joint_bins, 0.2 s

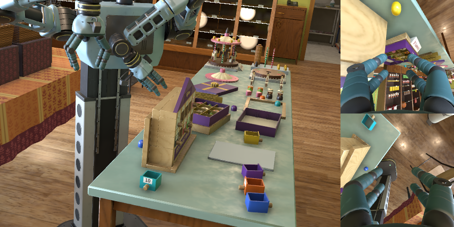R joints 120 63 -96 107 -71 106 -39, 424 -281 315, -1 0 -100, -10 -100 0, 54, tips 19 -35 131, 19 35 131, -19 35 131, -19 -35 131. L joints 127 -15 -113 115 -49 91 -74, 222 65 170, 1 71 -71, -100 2 0, 37, tips 19 27 131, 19 -27 131, -19 -27 131, -19 27 131. Torso joints 734. Base. Camera 1533 -707 582, -80 51 -32, 51 85 9

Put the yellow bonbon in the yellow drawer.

128 128 128 128 128 128 128 123 128 128 128 128 128 128 128 128 128 128 128 128 87 124 115 119 97 131 145 84 128 128 128 128 128 128 128 128 128 128 128 128 128 128 128 128
